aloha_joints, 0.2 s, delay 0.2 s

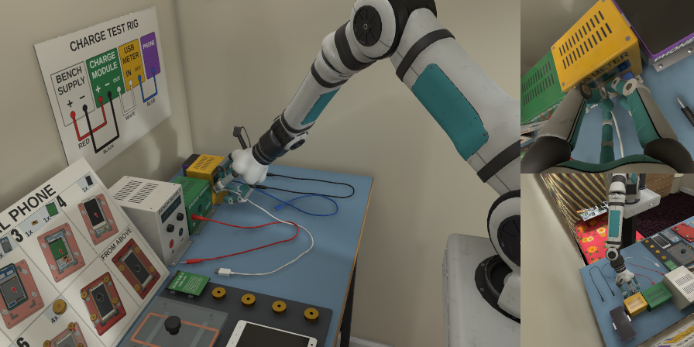R joints 40 49 90 85 29 63, 707 -372 45, 70 3 -71, -71 -3 -71, 24, tips 0 2 126, 15 -10 147, 17 23 147, -17 24 147, -19 -10 148. Torso joints 647. Base. Camera 272 520 647, 30 -81 -50, -94 -33 -4
[0.705, 0.857, 1.578, 1.480, 0.514, 1.101, 0.15, 0.000, 0.002, 0.126, 0.015, -0.010, 0.147, 0.017, 0.023, 0.147, -0.017, 0.024, 0.147, -0.019, -0.010, 0.148, 0.647, 0.000, 0.000, 0.000]

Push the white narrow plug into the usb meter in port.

[0.727, 0.776, 1.649, 1.452, 0.532, 1.113, 0.15, 0.000, 0.001, 0.126, 0.026, -0.007, 0.147, 0.016, 0.023, 0.146, -0.017, 0.024, 0.147, -0.023, -0.008, 0.148, 0.647, 0.000, 0.000, 0.000]
